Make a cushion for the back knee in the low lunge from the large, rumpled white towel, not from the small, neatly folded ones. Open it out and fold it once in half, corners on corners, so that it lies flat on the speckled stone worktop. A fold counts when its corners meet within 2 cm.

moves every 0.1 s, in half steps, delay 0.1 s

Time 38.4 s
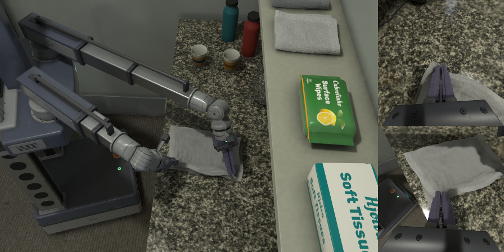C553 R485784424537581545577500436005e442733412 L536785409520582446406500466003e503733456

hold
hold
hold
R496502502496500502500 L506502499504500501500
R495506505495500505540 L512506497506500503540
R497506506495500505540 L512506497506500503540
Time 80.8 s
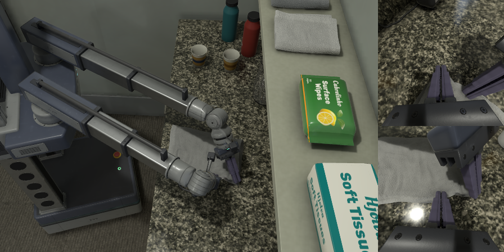C553 R521790410525580554591500458002e484739391 L541788402530577444412500452002e501739451

L504502501
hold
hold
L504498500500496500500
L506496499500492498500
L508496497500492498500
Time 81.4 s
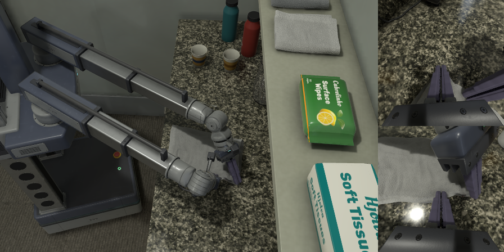C553 R521790410525580554591500458002e484739391 L542789402532578447415500448002e501739449

L508496499500492498500
L508496497500492500500
L508496497
hold
L504496501500498500500
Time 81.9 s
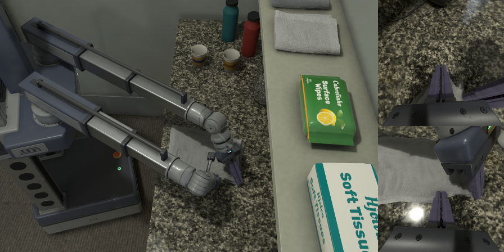C553 R521790410525580554591500458002e484739391 L543788401536578449418500443002e501739448

hold
hold
hold
L504498500500498500500
L506498499500496500500
L508498497500494500500
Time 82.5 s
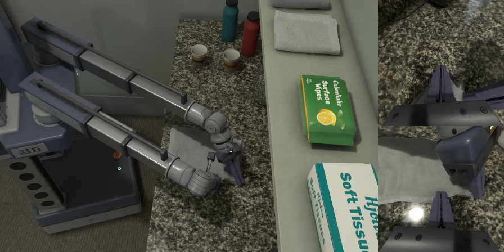C553 R521790410525580554591500458002e484739391 L544788401536578449419500442002e501739448

L508498497
L506498497500496500500
L502500500
L498498502502502500500
L495498505500508500500
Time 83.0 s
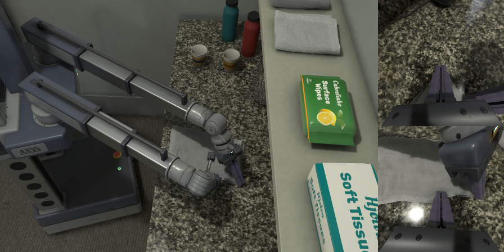C553 R521790410526580554591499458002e484739391 L544789401537579450420500440002e501739447

L491498505500512500500
L489498505500514500500
L486500504502516500500
L486500504502516502500
L488500503500514502500
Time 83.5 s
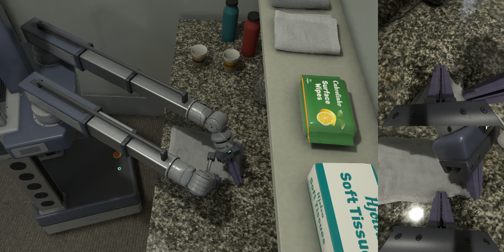C553 R521790410525580554591499458002e484739391 L542789402531579447414501450002e501739449

L492498503500512502500
hold
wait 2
L500496502500500500516
L500494502498500498500
L502494502
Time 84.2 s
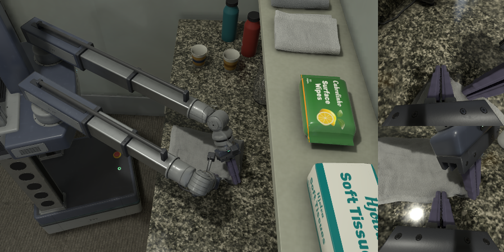C553 R521790410525580554591499458002e484739391 L541789402528579445411500454002e502739451

L504494501
L508496501
L508496501498500500500
L510496503
L508494503
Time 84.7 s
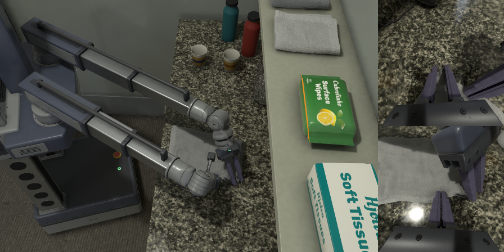C553 R521790410525580554591500458002e484739391 L542788402529578444411500454018e503739451

L506492501496500499500
L500486500494500497500
L498478500489500493500
L498472502485500492500
L496466500483500490500
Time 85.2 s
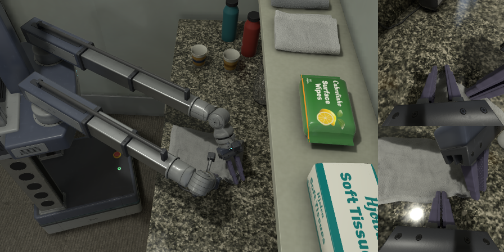C553 R521790410525580554591500458002e484739391 L543786402531574440411500454018e502739454

L496464500481500490500
L496472500
L498486502494500497500
hold
hold
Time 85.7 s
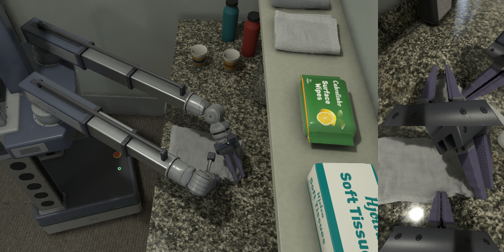C553 R521790410525580554591500458002e484739391 L542781402535566433411500454018e499739458

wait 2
R498488500506500497500 L499492506496500499509
R498476500513500494508 L495484511494498497522
R498460500525500489500 L491476521489498495500
R494446499531500486523 L483472526487498494530
R485440490532502484500 L482472532489498493500
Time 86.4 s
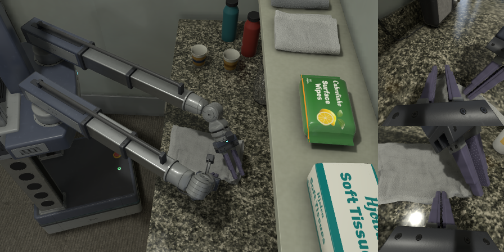C553 R521786410529573562591500458002e482739386 L541778404536562430411500454026e496739463

R475444479529504486537 L484474530489498493521
R470452471523506489500 L485478528491500495500
R468460472519506492532 L489484524494500497505
R473468473513506492500 L490488519496500499500
R475474477511506495520 L492490515496500499500
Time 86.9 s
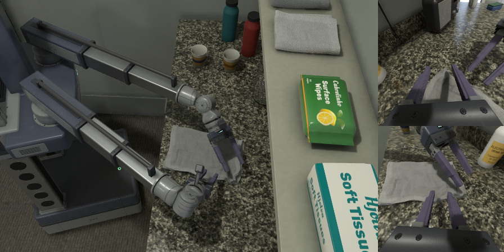C553 R515775404538556573589500454040e472739375 L538774410540555426412500453054e491739470

R480478482507504495500 L492490513
R484482488506504497500 L493492511
R491488493 L497494508
hold
R498496500500500500500 L500496502500500500500
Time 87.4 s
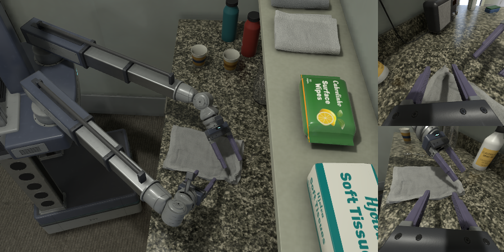C553 R511772401542551575587500451056e467739372 L536773413540553425412500453054e490739472

hold
hold
hold
R483498512500502500488 L498498502516524468494
R466498520500506500471 L498498502534546433500
R447498529500510500500 L498496502546562412500
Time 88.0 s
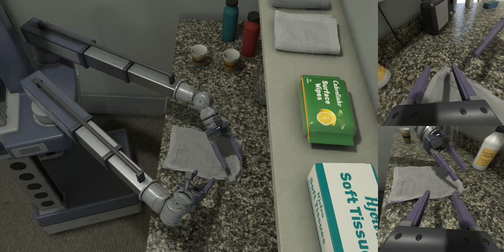C553 R509772402543551574587500450056e464739374 L537773413540553425408521466054e490739472

R439498532500512500460 L498496502547564410500
R432500537498512500462 L500496502548564412500
R430504541496512502468 L500496502549564409494
R433506543496510502500 L498496502549564409500
R441506542494510503500 L498496502547564410494
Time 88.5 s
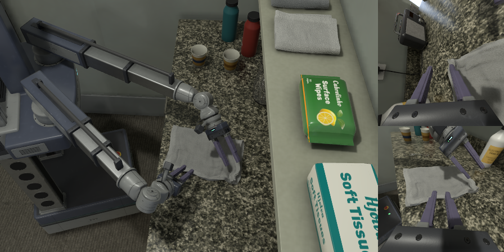C553 R494773410549553569581500442012e446739386 L536773413540553425447580528042e490739472

R448508539495508505500 L500498502549564409500
R454512538493508505500 L500498502549566409494
R462516535491506507500 L500498500549564409500
R464520535489506507500 L498496500547566410500
R472522532489504509500 L498496502547564410500
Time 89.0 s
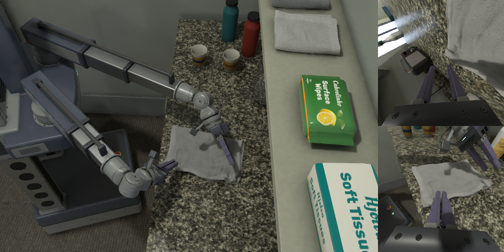C553 R483776419551559563578500437003e434739398 L536773413540553425532568565030e490739472

R477520527489504509500 L498498502549566409500
R487518522491502507500 L500498502549564409500
R492516517491500507500 L500498500546562414500
R495512511493500507500 L503502490533550442500
R497512504493500507500 L505508477519536475500
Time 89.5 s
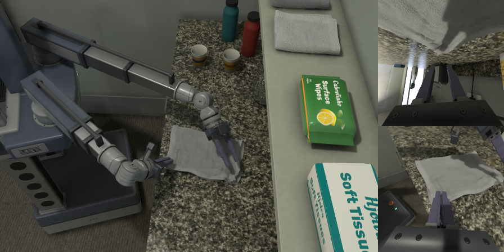C553 R480781423548566557577500436003e432739406 L536773412538553425588503547030e491739472

R498514502491500507500 L510516463512530499500
R500518502489500507500 L511522456513530504500
R500522502487500510500 L509530461517526506500
R498524502485500512500 L507536471521518507500
R498522502487500512500 L502536484523510507500
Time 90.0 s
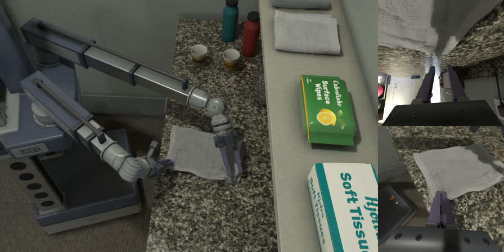C553 R480786423543574551577500436003e434739409 L539779403521563426596500527030e504739463

R498518502489500509500 L501532494521504506500
R500512502491500507500 L500524500517500504500
R500508502493500505497 L500516502513500504500
L498508502
hold
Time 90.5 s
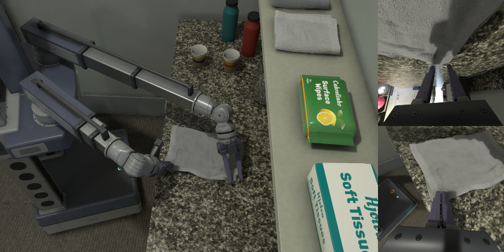C553 R480789423539580546577500436003e437739411 L539785402517573434597500525030e507739457

R500500502500500502509
L500498500
hold
R500500502498500500500
hold
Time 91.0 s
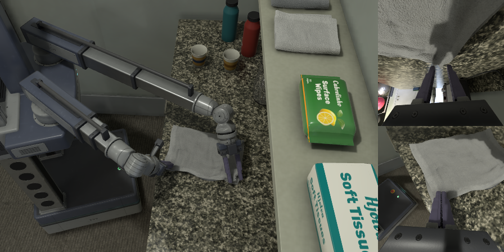C553 R480789423539580547577500436001e437739411 L539785402517573434597500525030e507739457

hold
L498498502500500500494
hold
L496500502
L494500503
L494500503502500500494
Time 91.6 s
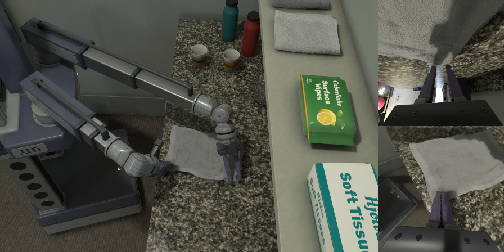C553 R480789423539580546577500436001e437739411 L538785402517573434597500525024e506739457

L494500503
L496498500500500500494
L496498500
L498498502500500500496
L498498502
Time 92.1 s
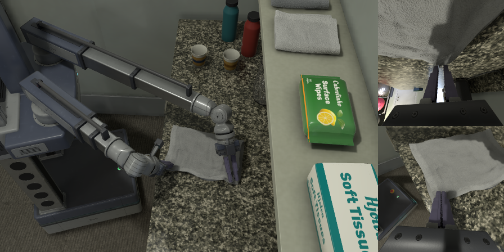C553 R480789423539580546577500436001e437739411 L537785402517573434597500525006e505739457

L500498502500500500497
hold
L500498502
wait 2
L502496504498500500504
L503492506496500499500
L505490505
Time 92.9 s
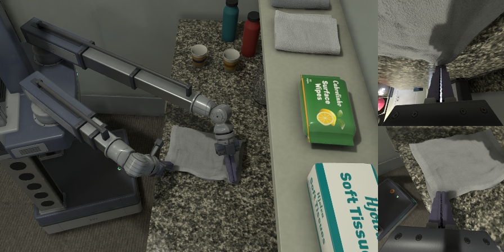C553 R480789423539580546577500436001e437739411 L537785402517573434597500525002e505739458

L505490505494494503500
L504492503489472526500
L500494504484446552500
L500496502481426571500
L500498500479418577500
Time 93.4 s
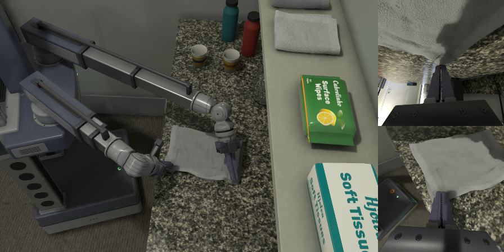C553 R480789423539580546577500436001e437739411 L538784403518571432587522545002e505739459

L500498500480416581500
L500498500478416581500
L500498502478416581500
L500498502479416579500
L500498502481426571500
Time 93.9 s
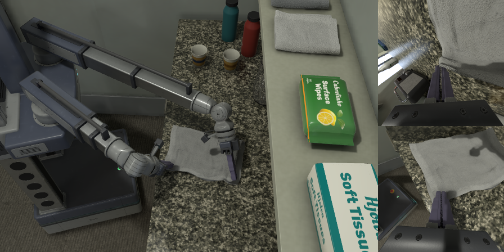C553 R480789423539580546577500436001e437739411 L538784403518571432512567573002e505739459

L500498502485440556500
L500498502490464535500
L500498502496484515500
hold
hold
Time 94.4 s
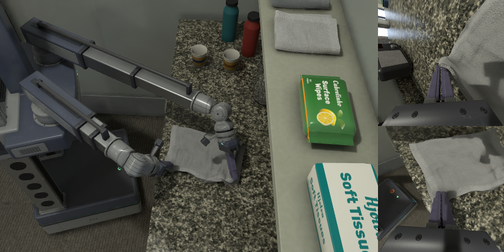C553 R480789423539580546577500436001e437739411 L538784403518571432465569563002e505739459

hold
L502500498499488508500
L505504495498478518500
L509506493499470522500
L511506493499470522500
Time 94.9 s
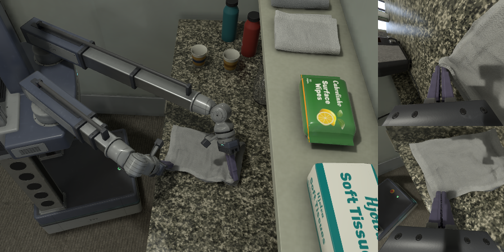C553 R480789423539580546577500436001e437739411 L539785402520572434453566558002e505739457

L509506493499468522500
L507504495497468525500
L506502497490456535500
L502500500485448544500
L500498502488458536500
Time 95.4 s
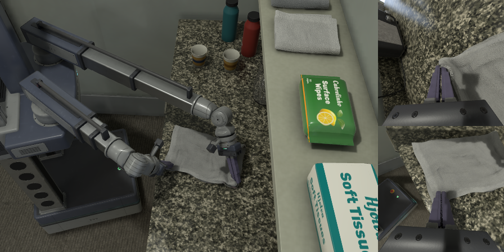C553 R480789423539580546577500436001e437739411 L540786401522574437422553535002e506739454

hold
hold
hold
L502498502500500500510
L502496502500498500500
L504496501
